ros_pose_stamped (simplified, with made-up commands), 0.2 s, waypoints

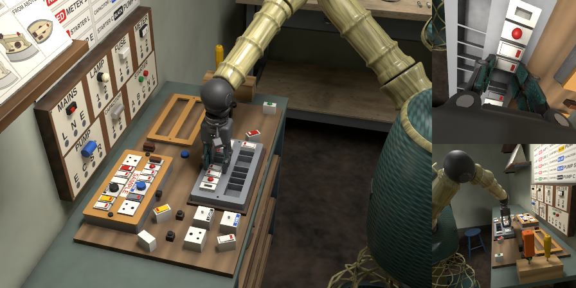R 636 4 73, 0 1 -100, 100 2 0, 43. Camera 329 1011 965, 23 -75 -62, -96 -29 -1
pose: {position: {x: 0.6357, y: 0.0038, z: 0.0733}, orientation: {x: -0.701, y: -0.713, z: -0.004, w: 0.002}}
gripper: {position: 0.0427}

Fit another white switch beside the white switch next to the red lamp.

pose: {position: {x: 0.6355, y: 0.0036, z: 0.0729}, orientation: {x: -0.701, y: -0.713, z: -0.001, w: 0.002}}
gripper: {position: 0.0519}
